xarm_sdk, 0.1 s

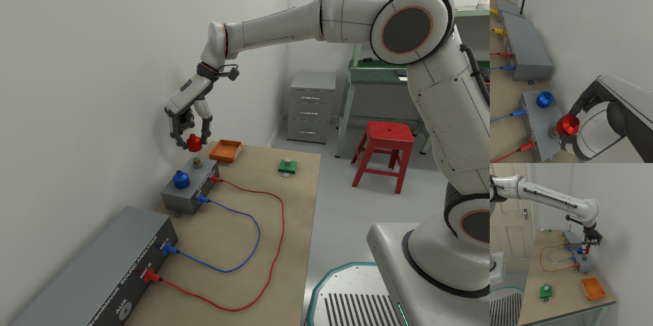R 690 -272 167, -1 0 -100, 91 42 -1, 21, tips 20 38 176, 21 96 178, 9 64 89, -15 61 80, -31 60 72. Base. Camera 473 321 521, 9 -80 -59, -100 -6 -6
arm.set_servo_cartesian([689.6, -272.0, 166.9, -179.7, 0.0, 115.0])
arm.set_gripper_position(129)
arm.move_thumb(20.3, 38.0, 176.1)
arm.move_index(21.3, 96.5, 177.7)
arm.move_middle(9.3, 63.7, 89.3)
arm.move_ring(-14.7, 61.2, 79.6)
arm.move_little(-31.2, 59.7, 72.2)
base.move(0.0, 0.0, 0.0)

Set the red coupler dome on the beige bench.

arm.set_servo_cartesian([652.0, -280.4, 167.0, -179.6, 0.0, 117.0])
arm.set_gripper_position(35)
arm.move_thumb(21.5, 56.1, 171.3)
arm.move_index(23.4, 78.9, 173.7)
arm.move_middle(9.3, 63.3, 89.1)
arm.move_ring(-14.6, 60.9, 79.6)
arm.move_little(-30.4, 59.3, 72.6)
base.move(0.2, -0.1, 0.0)
